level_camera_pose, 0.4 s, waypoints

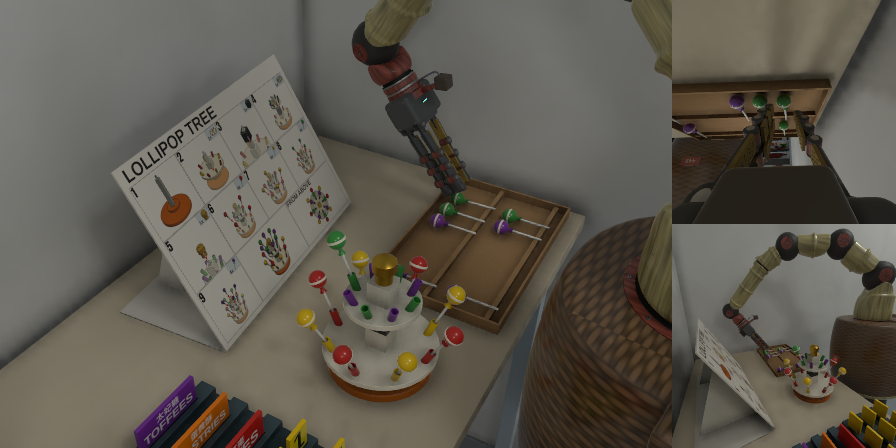R 215 728 1135, 53 79 -31, 51 0 86, 32. Base. Camera 788, 0 59 81, 100 0 0
R554682534553579469551500586032 B500500500

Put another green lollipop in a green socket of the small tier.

R554688533554579472546500589028
